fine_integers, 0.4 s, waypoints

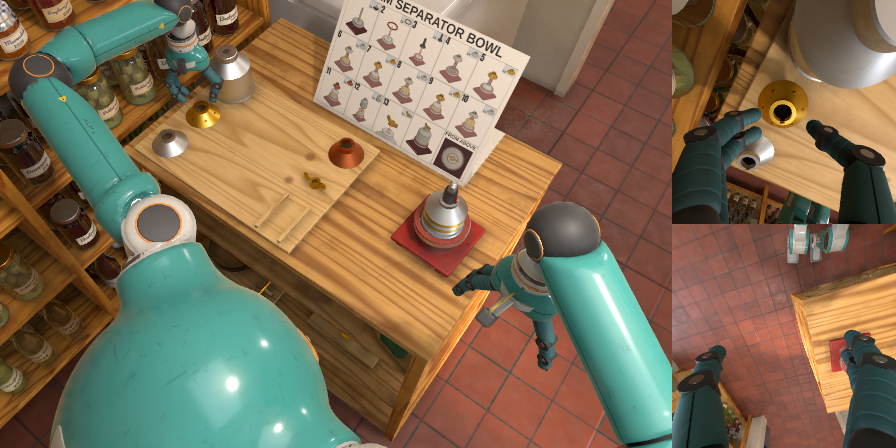R 386 -195 1075, 0 0 -100, 0 100 0, 126, tips 0 -75 146, 12 74 147, -12 74 147. L 365 630 878, 0 0 -100, 68 -73 -1, 49, tips 0 34 146, 12 -33 147, -12 -33 147. Base. Camera 16 -271 1814, 34 40 -85, 77 -64 0
38647,-19508,107526,9,31415,16,12610,0,-7488,14559,1151,7363,14674,-1151,7363,14674,36548,63016,87833,-29183,-11511,54,4938,0,3367,14556,1151,-3283,14698,-1152,-3279,14673,0,0,0

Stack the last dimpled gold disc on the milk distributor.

38624,-19524,107517,4,31415,8,12610,0,-7487,14560,1151,7360,14675,-1151,7360,14675,36493,63229,86887,-29152,-11526,8,4930,0,3327,14552,1151,-3260,14696,-1151,-3290,14667,-12,19,1
